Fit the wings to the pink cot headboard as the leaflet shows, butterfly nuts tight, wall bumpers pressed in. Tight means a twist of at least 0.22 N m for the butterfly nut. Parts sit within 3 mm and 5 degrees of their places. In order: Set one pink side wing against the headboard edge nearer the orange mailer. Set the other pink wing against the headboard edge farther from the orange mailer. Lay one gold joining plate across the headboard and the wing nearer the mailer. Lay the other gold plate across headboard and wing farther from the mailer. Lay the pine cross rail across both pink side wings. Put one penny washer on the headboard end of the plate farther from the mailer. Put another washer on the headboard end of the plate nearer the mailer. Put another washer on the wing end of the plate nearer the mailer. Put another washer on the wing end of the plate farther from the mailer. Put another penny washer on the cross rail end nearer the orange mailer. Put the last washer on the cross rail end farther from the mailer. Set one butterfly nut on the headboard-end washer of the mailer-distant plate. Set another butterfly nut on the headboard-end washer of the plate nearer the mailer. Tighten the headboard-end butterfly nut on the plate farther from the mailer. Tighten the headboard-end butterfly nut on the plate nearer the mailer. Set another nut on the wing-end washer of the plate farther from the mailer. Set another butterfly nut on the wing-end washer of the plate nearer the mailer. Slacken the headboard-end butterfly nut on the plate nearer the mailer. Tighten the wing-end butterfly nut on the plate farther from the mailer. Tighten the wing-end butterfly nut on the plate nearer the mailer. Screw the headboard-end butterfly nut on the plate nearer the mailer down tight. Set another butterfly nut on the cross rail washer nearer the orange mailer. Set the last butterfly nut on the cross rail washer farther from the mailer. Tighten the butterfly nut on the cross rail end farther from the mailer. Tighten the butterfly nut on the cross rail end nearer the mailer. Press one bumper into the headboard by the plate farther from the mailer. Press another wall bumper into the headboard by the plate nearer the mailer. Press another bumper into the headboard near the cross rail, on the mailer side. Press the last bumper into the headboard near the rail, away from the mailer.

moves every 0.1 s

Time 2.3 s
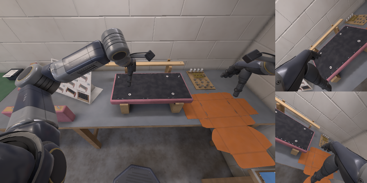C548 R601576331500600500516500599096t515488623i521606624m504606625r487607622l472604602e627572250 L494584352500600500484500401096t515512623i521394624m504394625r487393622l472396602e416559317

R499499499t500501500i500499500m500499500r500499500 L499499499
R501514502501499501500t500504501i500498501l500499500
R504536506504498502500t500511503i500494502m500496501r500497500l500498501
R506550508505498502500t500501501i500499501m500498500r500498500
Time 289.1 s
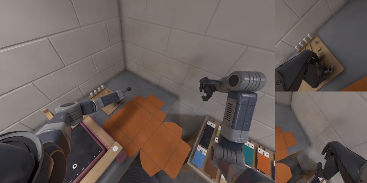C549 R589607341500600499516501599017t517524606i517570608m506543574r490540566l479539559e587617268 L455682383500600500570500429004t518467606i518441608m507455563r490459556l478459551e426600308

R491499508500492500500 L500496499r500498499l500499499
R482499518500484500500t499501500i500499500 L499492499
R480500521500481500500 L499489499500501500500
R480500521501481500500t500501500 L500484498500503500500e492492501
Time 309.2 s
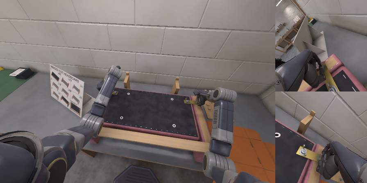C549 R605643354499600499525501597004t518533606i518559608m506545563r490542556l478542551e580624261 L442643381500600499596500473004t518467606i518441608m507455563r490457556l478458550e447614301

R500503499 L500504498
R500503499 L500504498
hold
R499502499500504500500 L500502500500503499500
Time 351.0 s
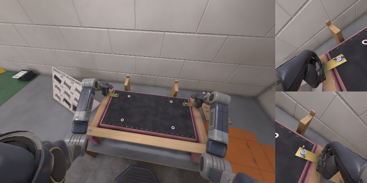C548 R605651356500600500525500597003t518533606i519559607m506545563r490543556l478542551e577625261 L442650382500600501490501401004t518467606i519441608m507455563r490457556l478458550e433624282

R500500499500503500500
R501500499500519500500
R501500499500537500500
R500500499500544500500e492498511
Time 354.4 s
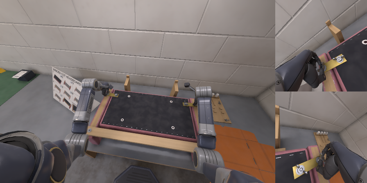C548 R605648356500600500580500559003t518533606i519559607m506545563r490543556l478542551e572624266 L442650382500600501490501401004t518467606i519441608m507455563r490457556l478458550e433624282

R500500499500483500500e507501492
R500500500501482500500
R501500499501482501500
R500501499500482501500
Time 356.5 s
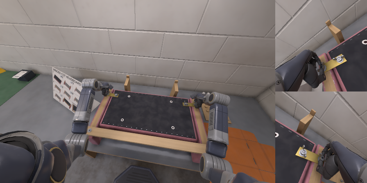C548 R605652356500600500525500597003t518533606i519559607m506545563r490543556l478542551e577625260 L442650382500600501490501401004t518467606i519441608m507455563r490457556l478458550e433624282

R500501499500503500500
R501501499500519500500
R501501499500536500500
R500501499500544500500
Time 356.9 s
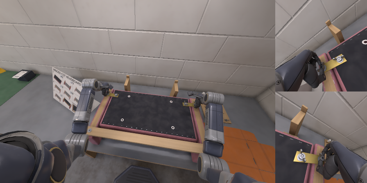C548 R605653356500600500552500586003t518533606i519559607m506545563r490543556l478542551e574626261 L442650382500600501490501401004t518467606i519441608m507455563r490457556l478458550e433624282

R500499500500546500500
R501499500500546500500
R502499499500546500500
R501499498500546500500t499502499i500498499 L501501498
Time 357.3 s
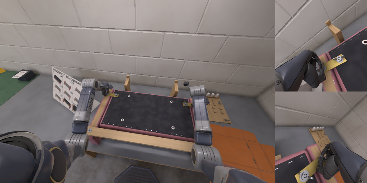C548 R606653356499600500595501532002t518534606i519558607m506545563r490543556l478542551e571622271 L443650382500600501490501401004t518467606i519441608m507455563r490457556l478458550e433624282

R501498497500542499500i500499500m500500501r500500501l501499501
R501496497500526499500m500500502r500500502
R500494498500509500500t500502499i500498499
R501495498i500496498
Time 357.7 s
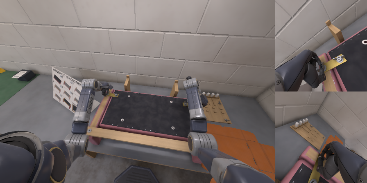C549 R605652355500600500600500491003t517534606i518559608m506545564r490543557l479541552e568616280 L442650381500600501490501401004t518467606i519441608m507455563r490457556l478458550e433624281

R501496498t500503498
Ri501495497m500500499r500500499
Rl500501499
Ri501497498
R500498499t500501499i500499499l500500501
R500500499t500499500i500501500m500500501r500500501l500499501
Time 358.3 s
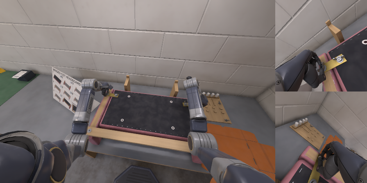C549 R605652355500600500600500491003t518534606i518559609m506545564r490543557l478542551e568616280 L442650381500600501490501401004t518467606i519441608m507455563r490457556l478458550e433624281

Rt500497500i499502500
R501499499t500499500i500501500
R501498500t500498500i500501500
R500498500t499494501i499507500m500500502r500500501l501500501
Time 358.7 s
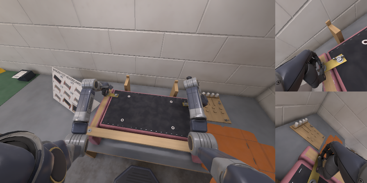C549 R606652356500600500600500492006t518531606i518561609m506545565r490543558l478541552e569616280 L442650381500600501490501401004t518467606i519441608m507455563r490457556l478458550e433624282

Rt499492501i499507499m500499505r500500503l500500503
Rt499496500m500500506r500498506l500499503
Rt500500499m500500506
R500498499t500501499i500501500m500500505r499500503l501498503
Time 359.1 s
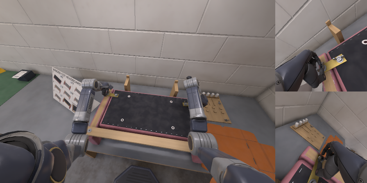C549 R606651356500600500600500492015t517525607i517568608m506544571r490541563l478540555e569616280 L442650382500600501490501401004t518467606i519441608m507455563r490457556l478458550e433624282

R500492499r500500502l501499503
R500485499t500498500i500502500r500500502l501499503e505496504
R500481499500498500500
R498483499500495500500t500499500i500501500r500499501l500500502
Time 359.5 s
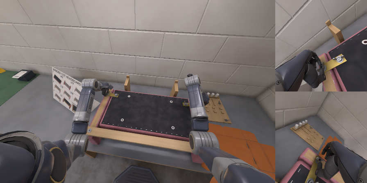C549 R605646356500600500600500493017t517524606i517569608m506544574r490541565l479539558e570615281 L442650382500600501490501401004t518467606i519441608m507455563r490457556l478458550e433624282

R494489499500490500500
R491496499500485500500
R490499499500483500500
R490500499500483500500
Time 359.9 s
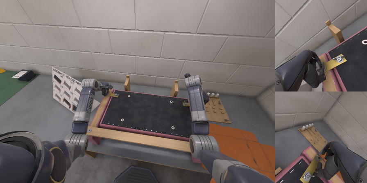C549 R602643356500600500599500514017t517524606i517570608m506544574r490540566l479539560e570618277 L442650382500600501490501401004t518467606i519441608m507455563r490457556l478458550e433624282

R490501499500483500500
R490501499500484500500
R490501499500484500500
R490500499500483500500
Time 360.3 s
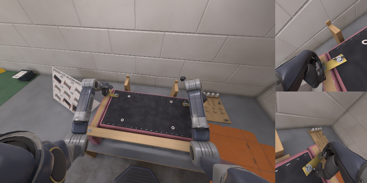C548 R597643356500600500592500539017t517524606i517570608m506544574r490540566l479539560e569622272 L442650382500600501490501401004t518467606i519441608m507455563r490457556l478458550e433624282

R490500500501483501500
R490500500501483500500
R490500499500483500500
R490501499500483500500
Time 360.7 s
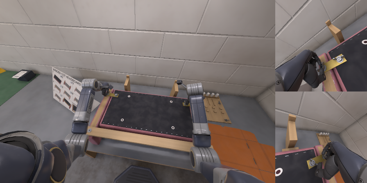C548 R592644356500600500579500562017t517524606i517570608m506544574r490540566l479539560e569624267 L442650382500600501490501401004t518467606i519441608m507455563r490457556l478458550e433624282

R491501499500483500500
R491500499500485500500
R494500499500491500500
Lt502497499i501505498
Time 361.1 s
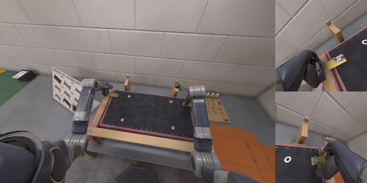C548 R588644356501600500564500577017t517524606i517570608m506544574r490540566l479539560e569626264 L442650382500600501490501401004t518467606i519441608m507455563r490457556l478458550e433624282

hold
hold
R501503499501494501500t500501500i500498499
R501507500501487501500t500504499i500496498m500500499r500500499l500501498
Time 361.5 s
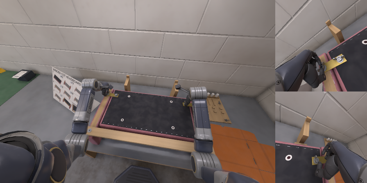C548 R589645356500600500559500581016t517525606i517569607m506544574r490540566l479539560e570626263 L442650382500600501490501401004t518467606i519441608m507455563r490457556l478458550e433624282

R501505500500485500500t500502500i500499500m500500501r500500501l501500500
R500502499500487500500t500503499i500498499m500500499r500500499l500500499
R500506499500492500500t500501501i500498501m500500501r500500501l500500501
R500511499t500503501i500496501
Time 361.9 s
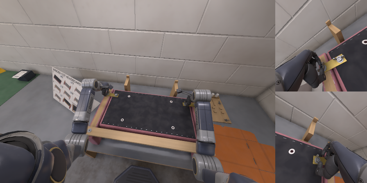C548 R589648357500600500545500589012t517528606i517566607m506544574r490540566l478539559e570627261 L442650382500600501490501401004t518467606i519441608m507455563r490457556l478458550e433624282

R500511499t500503501i500496501
R500508499t500501499i500499499
R501504499t501504498i501496498m500500498r500500498l501500499
Rt500499500i500499500m499500500r500501500l501500500
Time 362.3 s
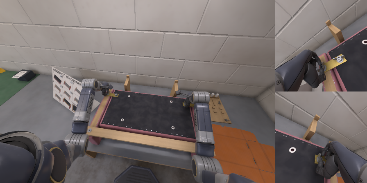C548 R589651357500600500545500589007t517531605i518562607m506544573r490540565l479539559e570627260 L442650382500600501490501401004t518467606i519441608m507455563r490457556l478458550e433624282

R500500499t501502499i501496499m500500499r500500499l500500499
Rt500500501i500501501m500500501r500500501l500500501
R500500499500498501500t500502499i500498499r500500499l500500499
R501500499500486501500t500500501i499502501r500500501l500500501
R501499500501474500500
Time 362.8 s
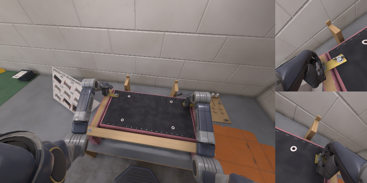C548 R588651357499600500536501593005t518532605i518561607m506544574r490540565l479539559e571627259 L442650382500600501490501401004t518467606i519441608m507455563r490457556l478458550e433624282

R501499500501469500500t500499501
R500499500500469500500
R500499500501469500500
R500500499501468500500e519490509
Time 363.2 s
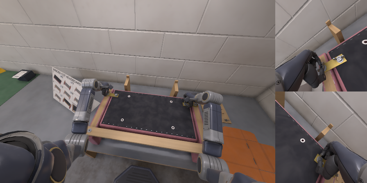C548 R588651357499600500490500599007t518531607i518563608m506544574r490540566l479539560e576626261 L442650382500600501490501401004t518467606i519441608m507455563r490457556l478458550e433624282

R500499500500468500500i500499500
R500499500500468500500
R500500500501468500500t498500500
R500500499501468500500
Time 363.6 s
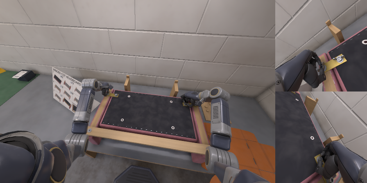C548 R588651357499600501444499583007t519531607i518563608m506544574r490540566l479539560e584620267 L442650382500600501490501401004t518467606i519441608m507455563r490457556l478458550e433624282

R500499499500468500500t498501499
R500499500500468500500
R500500500500468500500t498501499
R499499500500468500500i500499499
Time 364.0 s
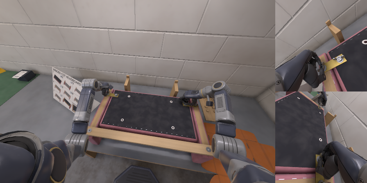C548 R588651357499600500412499547007t518531606i518563608m506544574r490540566l479539560e590610277 L442650382500600501490501401004t518467606i519441608m507455563r490457556l478458550e433624282

R499499499500468500500
R499499499500473499500t497496500i500504499
R499499500500497499500t497493501i499506499
R500498500500520500500t497492502i499506500
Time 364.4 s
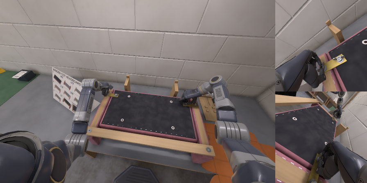C549 R588651357500600501402499519011t517528606i518566607m506544574r490540566l479539560e591601284 L442650381500600501490501401004t518467606i519441608m507455563r490457556l478458550e433624282

R500498498500519500500t497495500i499503500
R500499498t500499500i500500501
Rt502501499
R500500499500500500500
